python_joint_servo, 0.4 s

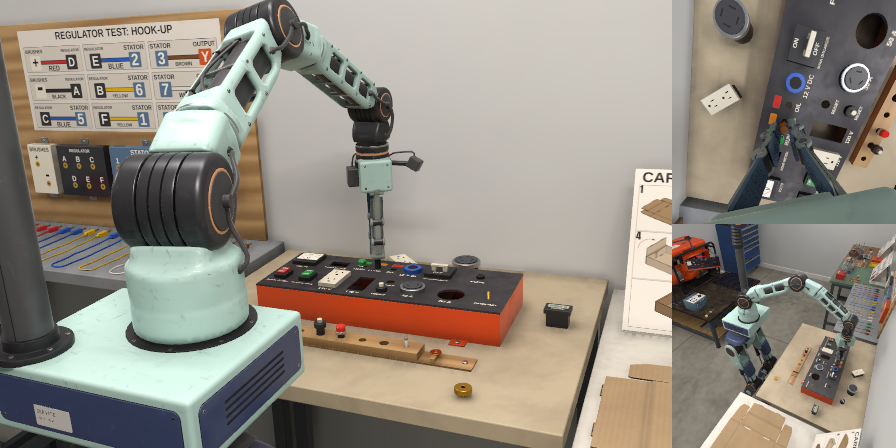R joints -13 58 -18 64 18 60 54, 669 38 109, 0 0 -100, -87 -50 0, 15. Torso joints 417. Base. Camera -578 -494 560, 86 43 -28, 43 -90 -6
arm.servo_j([-0.221, 1.020, -0.316, 1.110, 0.311, 1.052, 0.940])
arm.gripper.move(0.015)
torso.move(0.417)
base.move(0.000, 0.000, 0.000)

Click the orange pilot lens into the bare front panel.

arm.servo_j([-0.219, 1.040, -0.312, 1.108, 0.314, 1.036, 0.939])
arm.gripper.move(0.007)
